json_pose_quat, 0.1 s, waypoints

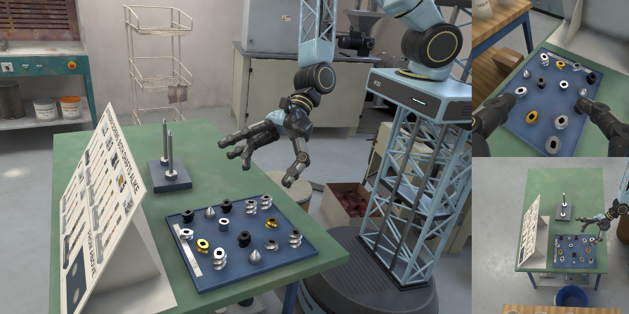R 691 283 149, 58 49 -65, 64 -77 0, 89, tips 0 -63 176, 30 125 157, 0 49 178, -30 125 157. Camera 948 927 532, -24 -86 -46, -97 24 6
{"arm": {"position": [0.691, 0.283, 0.149], "rotation": [0.143, -0.855, -0.307, -0.393], "gripper": 0.089, "thumb": [0.000, -0.063, 0.176], "index": [0.030, 0.125, 0.157], "middle": [0.000, 0.049, 0.178], "ring": [-0.030, 0.125, 0.157]}}

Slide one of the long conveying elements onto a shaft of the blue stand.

{"arm": {"position": [0.695, 0.274, 0.133], "rotation": [0.138, -0.860, -0.295, -0.394], "gripper": 0.064, "thumb": [0.000, -0.051, 0.176], "index": [0.030, 0.126, 0.156], "middle": [0.000, 0.034, 0.178], "ring": [-0.030, 0.126, 0.156]}}
